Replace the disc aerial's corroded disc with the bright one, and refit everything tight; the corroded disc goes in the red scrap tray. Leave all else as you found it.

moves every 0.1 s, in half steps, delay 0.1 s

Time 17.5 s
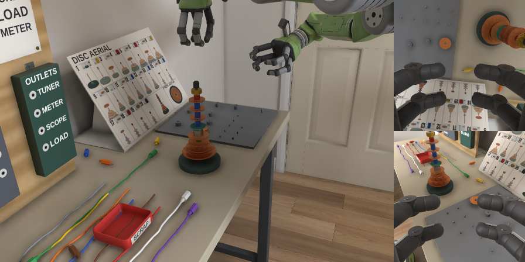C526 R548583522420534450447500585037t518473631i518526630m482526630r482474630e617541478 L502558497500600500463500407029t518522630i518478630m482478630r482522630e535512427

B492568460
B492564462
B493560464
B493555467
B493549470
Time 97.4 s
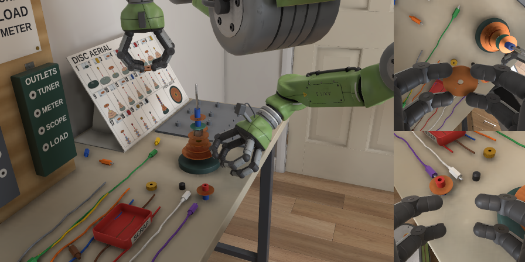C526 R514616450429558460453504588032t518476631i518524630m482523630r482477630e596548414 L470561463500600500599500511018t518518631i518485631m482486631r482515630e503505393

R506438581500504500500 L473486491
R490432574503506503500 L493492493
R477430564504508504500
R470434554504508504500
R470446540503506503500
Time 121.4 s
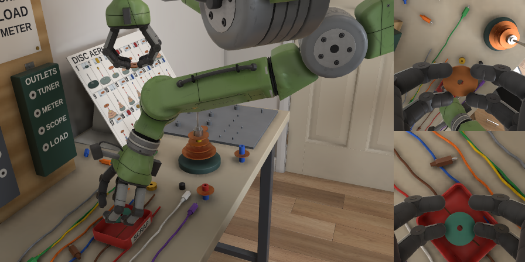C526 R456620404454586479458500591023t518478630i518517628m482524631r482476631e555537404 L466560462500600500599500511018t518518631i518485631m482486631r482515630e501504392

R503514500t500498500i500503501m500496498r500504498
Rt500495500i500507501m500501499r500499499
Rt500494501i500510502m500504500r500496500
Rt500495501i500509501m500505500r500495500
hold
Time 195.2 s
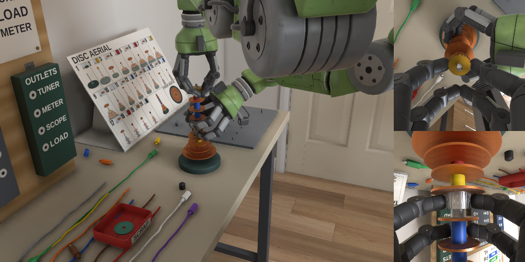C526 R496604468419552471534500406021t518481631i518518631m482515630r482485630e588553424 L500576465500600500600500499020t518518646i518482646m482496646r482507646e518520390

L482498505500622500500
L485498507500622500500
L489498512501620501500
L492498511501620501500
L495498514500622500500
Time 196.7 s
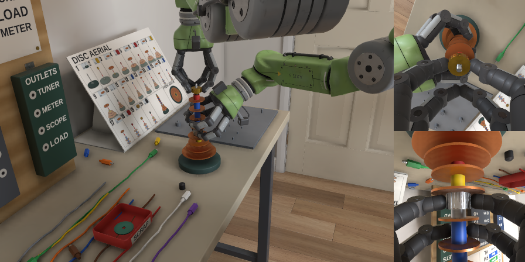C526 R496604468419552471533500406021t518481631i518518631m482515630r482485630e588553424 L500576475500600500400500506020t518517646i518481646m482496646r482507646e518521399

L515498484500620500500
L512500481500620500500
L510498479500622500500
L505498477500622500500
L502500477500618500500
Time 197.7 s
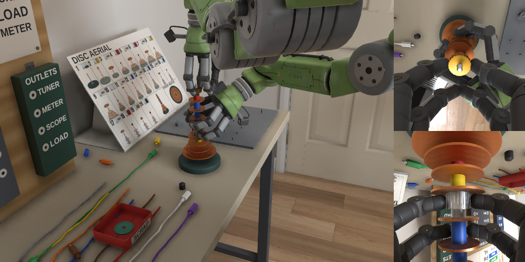C526 R496604468419552471534500406021t518481631i518518631m482515630r482485630e588553424 L504577468500600500541500591020t518518646i518482646m482496646r482507646e520530394

hold
L499498496500500500500t500494498i500507498m500508497r500492497
Lt500501500i500501500m500501500r500499500
Li500499500m500499500r500501500
Lt500501500i500498500m500499500r500502500
Lt500501499i500498499m500498499r500502499
Lt500502500i500497500m500497500r500502500
Lt500507500i500493500m500488500r500511500
Li500495500m500484500r500513500
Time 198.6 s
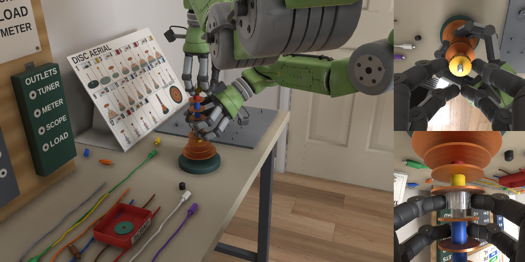C526 R496604468419552471534500406021t518481631i518518631m482515630r482485630e588553424 L504577468500600500541501591026t518521646i518479646m482493646r482510646e520530394

Lt500504500i500498500r500512500
Lt500499500i500501500m500492500
L500498500501484499500t500497500
L499498504501454499500
L493498507500422500500
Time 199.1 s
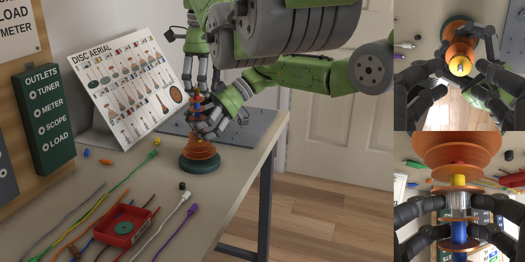C526 R496604468419552471534500406021t518481631i518518631m482515630r482485630e588553424 L504577468500600500537500593033t518525646i518476646m482478646r482523646e520530394

L489500509500398500500
L486498506500386500500
L484498499500382500500
L487498496500380500500
L491498492500380500500
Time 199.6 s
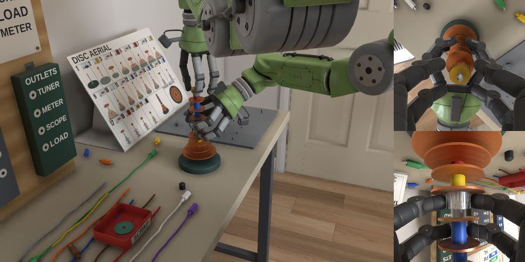C526 R496604468419552471534500406021t518481631i518518631m482515630r482485630e588553424 L501577471500600500451500587032t518524646i518476646m482477646r482524646e518526395

L496498493500380500500
L499498496500380500500
L500498497500380500500e500490500
L500498497500382500500
L500498497500382500500t500495500i500504500m500504500r500495500
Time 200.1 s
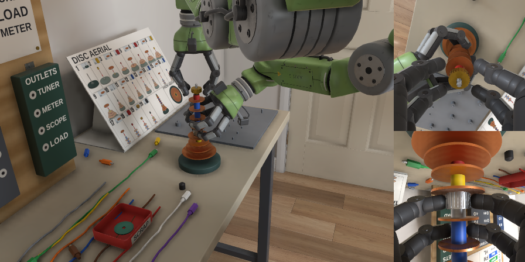C526 R496604468419552471534500406021t518481631i518518631m482515630r482485630e588553424 L500577470500600500401500486032t518524646i518476646m482477646r482524646e518522395

L500498497500380500500
L501500496500380500500t500495500m500504500
L500498494500380500500t500495500i500504500m500504500r500495500e499488501
L499498496501380499500m500504500
L500498497501380499500i500504500
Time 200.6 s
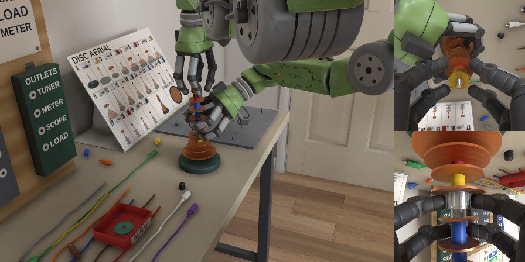C526 R496604468419552471534500406021t518481631i518518631m482515630r482485630e588553424 L500577470499600500467500406020t518517646i518481646m482482646r482518646e518518394

L500498497500380500500i500501500m500501500
L500498497500380500500t500496499i500505499m500506498r500494498
L500498497500382500500t501500500i500501500m500501500r500499500
Re497496503 L500498497500380500500t500498499i500503499m500503499r500497499e497496503
L501498496500380500500t500495498i500507498m500506498r500493498
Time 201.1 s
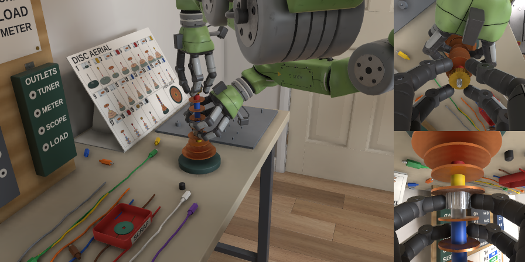C526 R496604468419552471534500406021t518481631i518518631m482515630r482485630e588553424 L500577470500600500559500419012t518513646i518485646m482487645r482513646e518514394

L501500496500380500500t500496501i500503501m500503501r500497501e499504501
L500498497500382500500t500498501r500498501
Re497500503 L500498497500380500500t500498502i500501502m500501502r500499502e499504501
L500496497500390500500t500496501i500504501m500504501r500496501
L500500494500406500500t500495500i500505500m500505500
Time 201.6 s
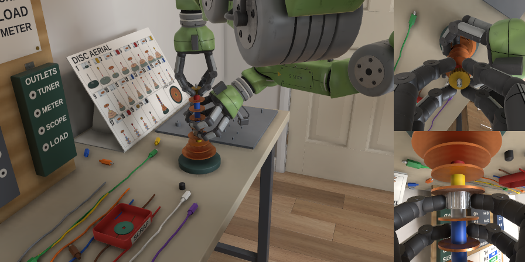C526 R496604468419552471534500406021t518481631i518518631m482515630r482485630e588553423 L500577470500600499597500525005t519509647i518489647m482490647r482509647e518514395

L499498496501434501500t500495500i500506500m500506500r500495500
L500498497501468501500t500497498i500504498m500504498r500496498
Lt500492496i500510495m500511495r500489495
Lt500488494i500515492m500516492r500484492
Li500515493
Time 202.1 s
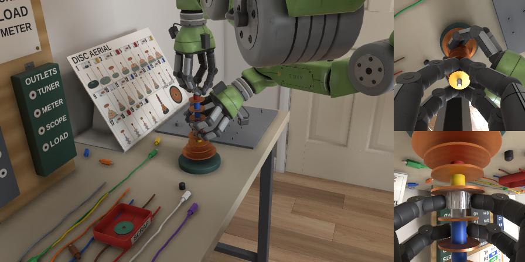C526 R496604468419552471534500406021t518481631i518518631m482515630r482485630e588553423 L500577470500600500580500560000t519506647i518493646m482493647r482506647e518512394

Lt500488495m500516492r500484492
Lt499491496i500512495m500513494r500488494
L500498497500516500500
Re497496503 L500498497500546500500e497512503
L500498497500578500500
L499498496500602500500
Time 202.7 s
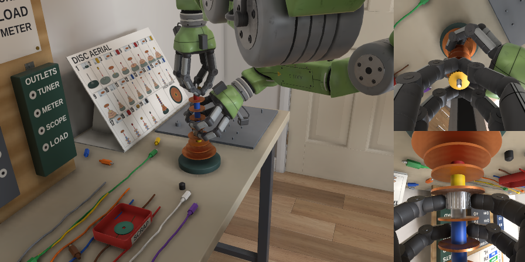C526 R496604468419552471534500406021t518481631i518518631m482515630r482485630e588553424 L500577470500600500594500533000t519504646i518493646m482494647r482506647e518514394

L499498496500616500500i500513494m500513494r500486494
L500498497500620500500t500490495i500515493m500515493r500485493
L501498496500620500500t500489495i500516492m500516492r500483492
L501498496500620500500t500488494i500517492m500517491r500482491
L500498497500620500500
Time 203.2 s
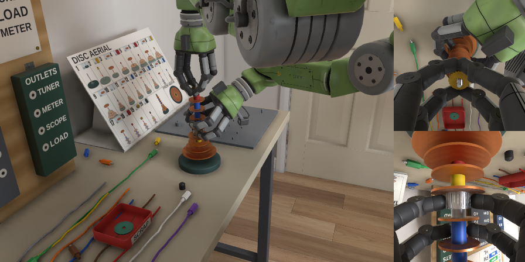C526 R496604468419552471534500406021t518481631i518518631m482515630r482485630e588553424 L500577470499600500574500433000t519504646i518493646m482495646r482506647e518518394

L500498497500620500500
L501498496500620500500
L500498494500620500500
L500498497500620500500
L500498497500620500500
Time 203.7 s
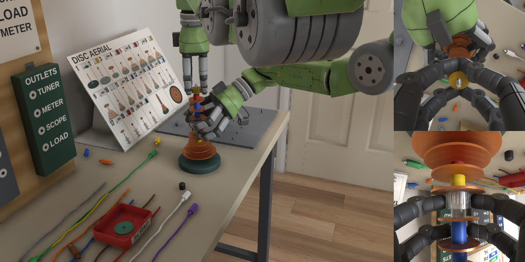C526 R496604468419552471534500406021t518481631i518518631m482515630r482485630e588553424 L500577470499600500475500403000t519504646i518493646m482495646r482506647e518522394

L500498497500620500500
L501498496500620500500m500514493
L501498496500620500500
L501498496500620500500
L500498494500620500500
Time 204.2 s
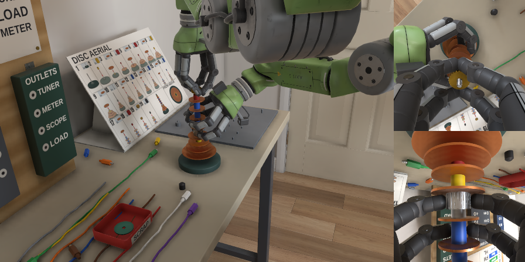C526 R496604468419552471534500406021t518481631i518518631m482515630r482485630e588553423 L500577470500600500403500477000t519504646i518493646m482497645r482504646e518525395

L500498494500620500500
L499498496500620500500
L500498497500620500500
L500498494501620501500
L500498494503620500500
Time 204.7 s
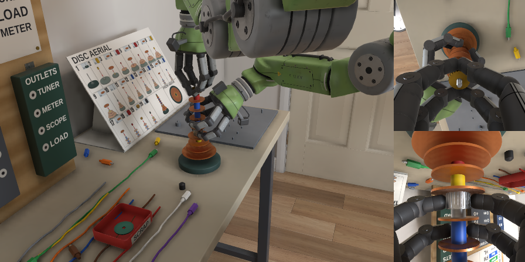C526 R496604468419552471534500406021t518481631i518518631m482515630r482485630e588553423 L500577470500600500434500575000t519504646i518493646m482497646r482504646e518527395

L500498497500618500500
L500498497500620500500
L499498496500610500500
L499498496500594500500
L500498497500566500500
